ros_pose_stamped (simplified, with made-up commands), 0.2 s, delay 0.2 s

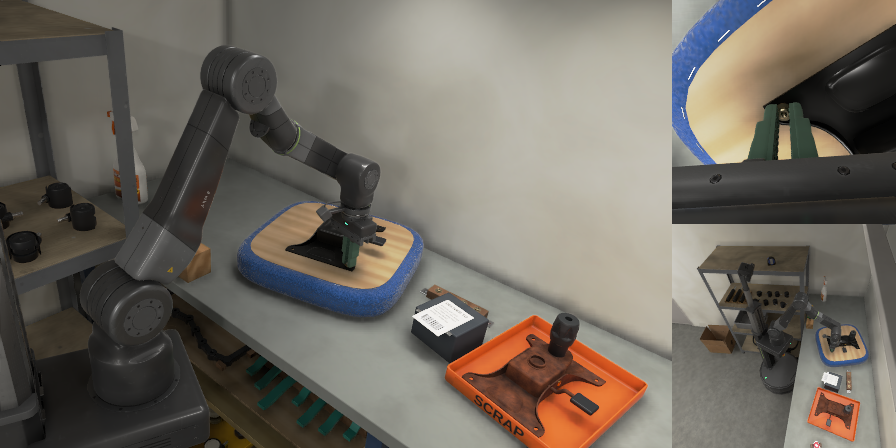R 579 110 1024, 0 -1 -100, -18 98 -1, 10. Base. Camera -21 -822 1711, 45 76 -47, 88 -46 9
pose: {position: {x: 0.5794, y: 0.1101, z: 1.0236}, orientation: {x: -0.089, y: 0.996, z: -0.003, w: 0.000}}
gripper: {position: 0.0096}
base: {forward: 0.0000, left: 0.0000, turn_left: 0.000}

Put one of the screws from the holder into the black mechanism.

pose: {position: {x: 0.5793, y: 0.1092, z: 1.0236}, orientation: {x: -0.089, y: 0.996, z: -0.003, w: 0.001}}
gripper: {position: 0.0146}
